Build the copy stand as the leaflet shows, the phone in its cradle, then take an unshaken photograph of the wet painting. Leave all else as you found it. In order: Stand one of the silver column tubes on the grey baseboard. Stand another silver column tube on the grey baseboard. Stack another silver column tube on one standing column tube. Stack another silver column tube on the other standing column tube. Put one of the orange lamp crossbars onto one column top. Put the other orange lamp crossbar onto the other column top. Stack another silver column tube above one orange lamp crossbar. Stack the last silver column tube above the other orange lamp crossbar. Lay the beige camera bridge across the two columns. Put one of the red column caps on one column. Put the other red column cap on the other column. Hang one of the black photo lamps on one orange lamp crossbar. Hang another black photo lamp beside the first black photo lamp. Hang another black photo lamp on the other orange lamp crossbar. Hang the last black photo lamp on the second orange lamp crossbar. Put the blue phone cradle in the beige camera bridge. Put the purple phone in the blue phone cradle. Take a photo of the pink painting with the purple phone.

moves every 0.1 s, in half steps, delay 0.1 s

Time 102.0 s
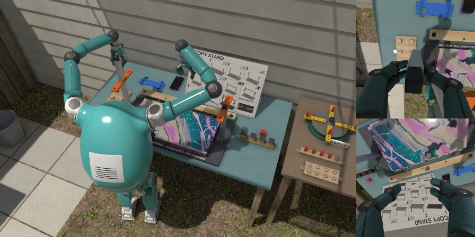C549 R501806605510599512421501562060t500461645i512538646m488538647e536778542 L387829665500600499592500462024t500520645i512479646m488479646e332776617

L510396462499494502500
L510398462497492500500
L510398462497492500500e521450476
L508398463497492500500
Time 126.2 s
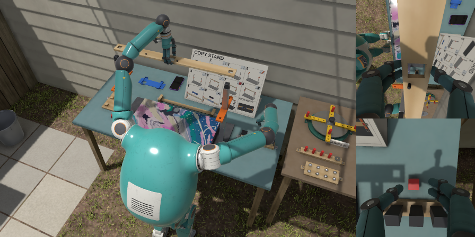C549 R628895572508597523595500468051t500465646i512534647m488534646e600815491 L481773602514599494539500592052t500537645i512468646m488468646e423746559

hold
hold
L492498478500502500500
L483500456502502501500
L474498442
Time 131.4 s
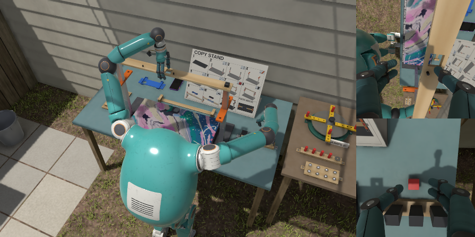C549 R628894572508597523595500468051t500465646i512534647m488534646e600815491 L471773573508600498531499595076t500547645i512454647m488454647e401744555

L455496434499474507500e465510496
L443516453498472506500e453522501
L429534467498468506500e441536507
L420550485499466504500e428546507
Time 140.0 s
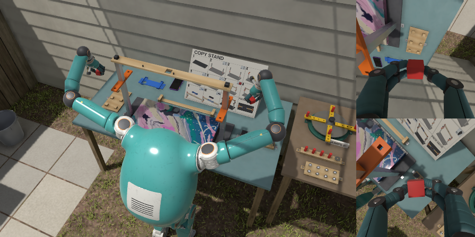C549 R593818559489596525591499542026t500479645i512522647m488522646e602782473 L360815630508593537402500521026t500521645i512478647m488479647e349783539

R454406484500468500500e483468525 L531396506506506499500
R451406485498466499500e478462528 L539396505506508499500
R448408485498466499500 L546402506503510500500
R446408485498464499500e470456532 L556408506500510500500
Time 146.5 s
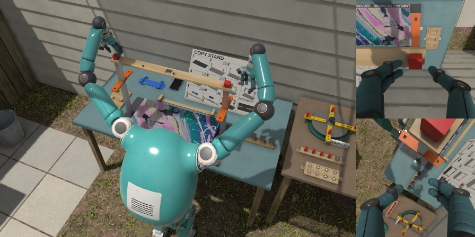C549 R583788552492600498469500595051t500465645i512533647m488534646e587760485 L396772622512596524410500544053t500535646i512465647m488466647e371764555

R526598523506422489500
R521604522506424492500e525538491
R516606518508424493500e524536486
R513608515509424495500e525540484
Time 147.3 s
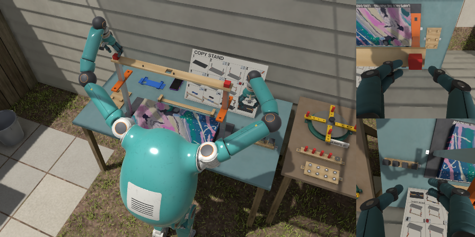C549 R590834560501600507401500514051t500465645i512533647m488534646e598778482 L396772622512596524410500544053t500535646i512465647m488466647e371765555

R505610504510430500500
R504610501510430500500e513540493
R504610501509428502500e510538497
R506608502508428503500
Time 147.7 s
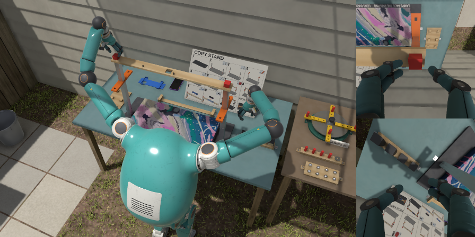C549 R591854561496599512405500469051t500465645i512533647m488534646e602787480 L396772622512596524410500544053t500535646i512465647m488466647e371764555

R506600502503432502500
R506582505502440501500
R505564509501448498500
R506554512500454497500
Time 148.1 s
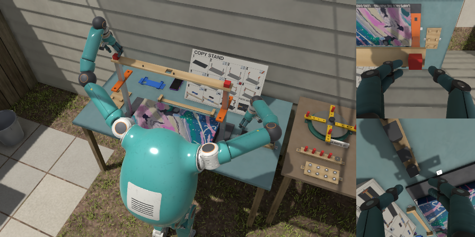C549 R592875561488599511431499427051t500465645i512533647m488534646e603797483 L396772622512596524410500544053t500535646i512465647m488466647e371764555

R506546515498460496500
R505536514498466496500e489518530
R504524511498476496500e490510525
hold
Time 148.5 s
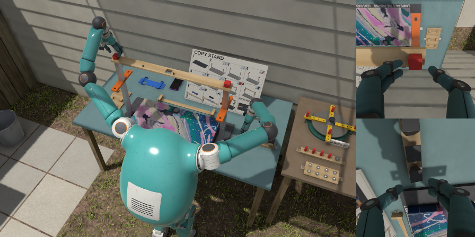C549 R593886564487599506456500410051t500465645i512533647m488534646e601803489 L396772622512596524410500544053t500535646i512465647m488466647e371764555

R500502500
R498500499501500498500
R500500500
R502500501500500500500
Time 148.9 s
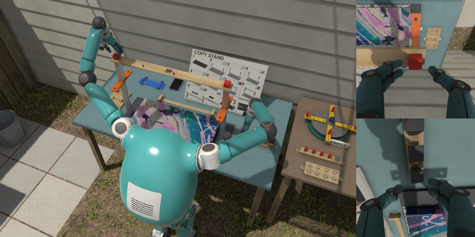C549 R593887564488599505461500408051t500465645i512533647m488534646e600804491 L396772622512596524410500544053t500535646i512465647m488466647e371764555

hold
hold
hold
R497518498
R497536495500502500500
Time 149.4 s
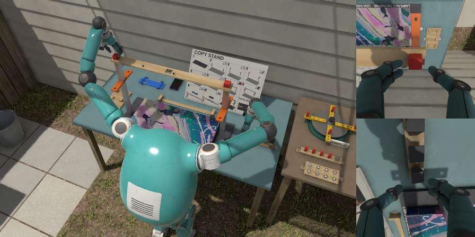C549 R593887565488599505461500408051t500465645i512533647m488534646e600804491 L396772622512596524410500544053t500535646i512465647m488466647e371764555

R497552495
R500556500
R500552500
R500538500
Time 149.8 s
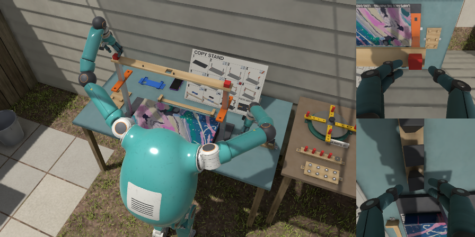C549 R592897564488599505460500408051t500465645i512533647m488534646e600809492 L396772622512596524410500544053t500535646i512465647m488466647e371764555

R500520500
hold
R500500500
hold
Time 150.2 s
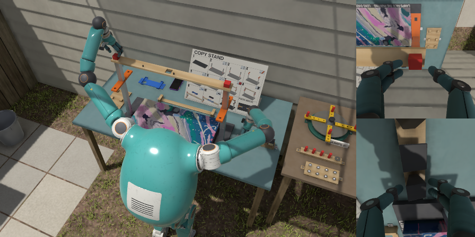C549 R592902564488599505460500408051t500465645i512533647m488534646e599812493 L396772622512596524410500544053t500535646i512465647m488466647e371764555

Rt500504500i500495500m500496501
Rt500505500
Rt500505500i500495500m500495500
Rt500505500i500494500m500495500
Rt500505500i500494500m500494500
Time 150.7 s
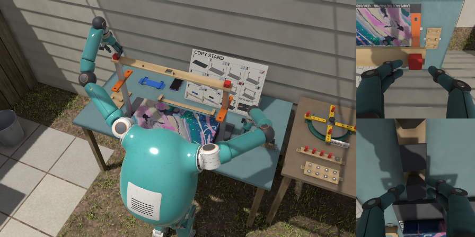C549 R592902564488599505460500408043t500469645i512529647m488530647e599812493 L396772622512596524410500544053t500535646i512465647m488466647e371764555

Rt500505500i500494500m500495500
Rt500505500i500494500m500495500
Rt500505500i500494500m500495500
Rt500505500i500494500m500495500
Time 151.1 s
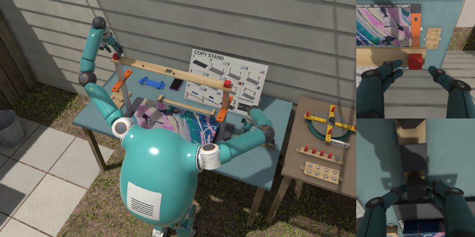C549 R592902564488599505460500408033t500474645i512524647m488525647e599812493 L396772622512596524410500544053t500535646i512465647m488466647e371764555

Rt500501500i500499500m500499500
Rt500511496i500492497m500492497
Rt500521491i500484493m500484494
R500496500t500528487i500478491m500479492
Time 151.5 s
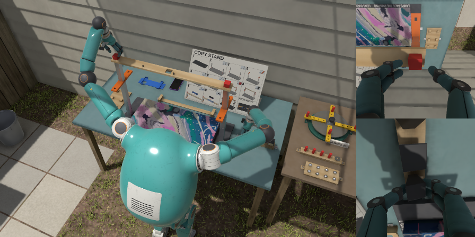C549 R592902564488599505460500408027t500477645i512520647m488522647e599812493 L396772622512596524410500544053t500535646i512465647m488466647e371764555

R500478500e501480498
R498456499500504500500m500480493
R489432489500514500500
R481418475498524499500
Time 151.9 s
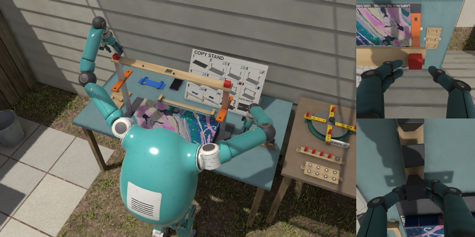C549 R592897564488599506459500409025t500478645i512520646m488521646e600808492 L396772622512596524410500544053t500535646i512465647m488466647e371764555

R475408467498534499500
R471406462498538499500
R471408459500538500500e508442451
R469410458499538502500
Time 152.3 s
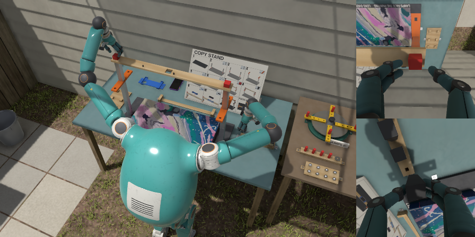C549 R587876556491599508437501422025t500478645i512520646m488521646e603797482 L396772622512596524410500544053t500535646i512465647m488466647e371764555

R469412458499538502500
R471414457499534502500
R474426462499528502500
R479436468499524502500
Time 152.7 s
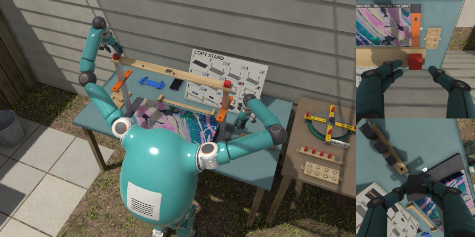C549 R581857547493599510419501442025t500478645i512520646m488521646e604787471 L396772622512596524410500544053t500535646i512465647m488466647e371764555

R478436470499522502500
R474428465500524500500
R471418462502528501500
R467410461502532501500e492470468
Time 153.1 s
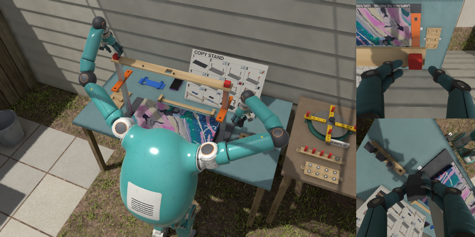C549 R576843540496599511410501457025t500478645i512520646m488521646e603783464 L396772622512596524410500544053t500535646i512465647m488466647e371764555

R462410465500536503500e491470475
R458412469500538503500
R456420475502538501500
R454428481500538500500
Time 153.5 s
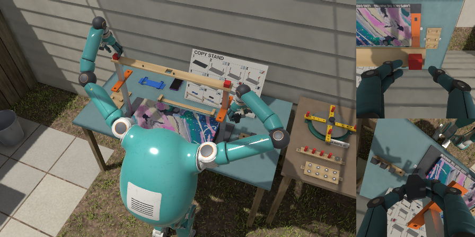C549 R567823533498599514401500483025t500478645i512520646m488521646e602777458 L396772622512596524410500544053t500535646i512465647m488466647e371764555

R452442490499540502500
R449452500499540502500
R439464510499546502500
R430474518499550502500e472460562
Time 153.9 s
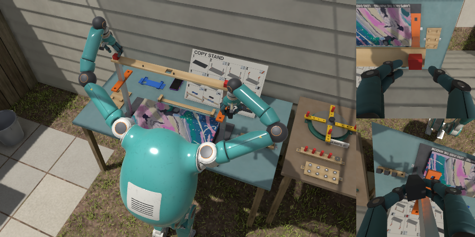C549 R557811531502599514401500512025t500478645i512520646m488521646e599772463 L396772622512596524410500544053t500535646i512465647m488466647e371764555

R438486520499542502500e472464555 L500500500
R456494517499528502500
R480500510500514500500
R495502503500506500500
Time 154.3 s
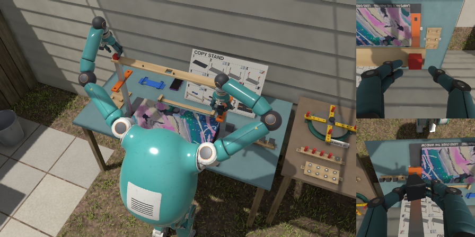C549 R545809535505599512408500538025t500478645i512520646m488521646e594765474 L396772622512596524410500544053t500535646i512465647m488466647e371764555

hold
hold
hold
R503516500500500497500
R506534499
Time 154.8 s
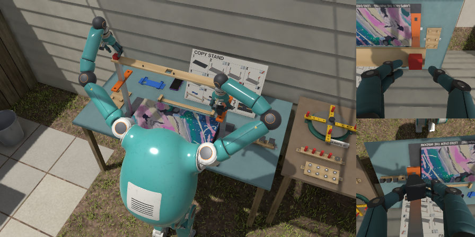C549 R545809535506599512408500540025t500478645i512520646m488521646e594764475 L396772622512596524410500544053t500535646i512465647m488466647e371764555

R503536500500500497500
R500530500
R500526500
R500522500
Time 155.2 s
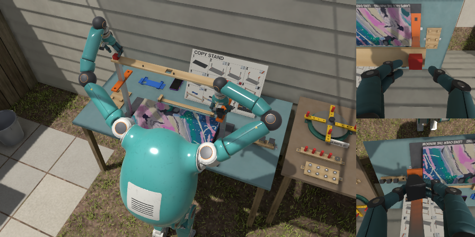C549 R546816535508599512408502540025t500478645i512520646m488521646e595766476 L396772622512596524410500544053t500535646i512465647m488466647e371764555

R500514500
hold
hold
hold
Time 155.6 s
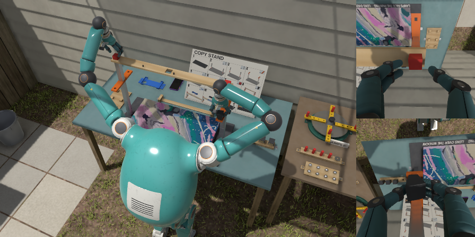C549 R546819535507599512408502540025t500478645i512520646m488521646e595768476 L396772622512596524410500544053t500535646i512465647m488466647e371764555

hold
R500502500
R500504500
hold
hold
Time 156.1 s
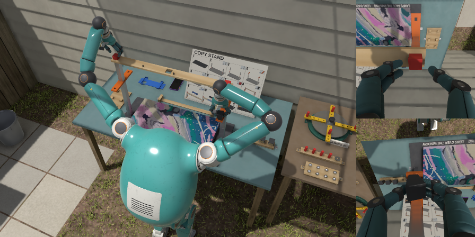C549 R546819535507599512408502540025t500478645i512520646m488521646e595768476 L396772622512596524410500544053t500535646i512465647m488466647e371764555

hold
R502502501t500514495i500489497m500489497
Rt500499500i500499500m500499500
Rt500499500i500501500m500501500
R500500500t500498500i500503500m500503500
Rt500497500i500504500m500504500
